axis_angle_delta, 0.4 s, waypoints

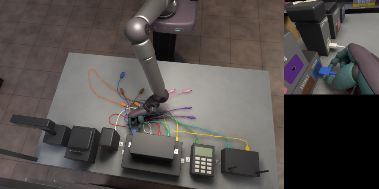R 679 -66 840, 70 -3 -71, 1 -100 5, 8, tips 18 30 124, 16 60 126, 6 46 62, -11 43 55, -22 42 50. Base. Camera 942 98 1950, -38 -13 -91, -17 98 -7

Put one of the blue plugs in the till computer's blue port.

position: 0.6 0.1 0.0; rotation: 0.92 -0.39 -0.02 1.0; gripper: 0.0; thumb: 0.1 1.6 -0.5; index: 0.2 -1.6 -0.6; ring: 0.1 0.0 0.1; little: 0.1 -0.1 0.1
base: 0.0 0.0 0.0
